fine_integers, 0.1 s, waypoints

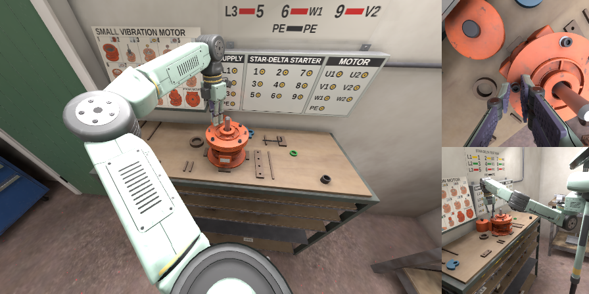R 748 112 163, -6 -6 -100, -65 -76 8, 16. Base. Head 9 43. Camera 237 13 495, 72 11 -68, 15 -99 0
74771,11155,16286,28770,-10575,-537,1588,0,0,0,1527,7540

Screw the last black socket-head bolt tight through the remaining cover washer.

74701,11257,16233,30728,208,-940,1591,13,-30,6,1425,7516
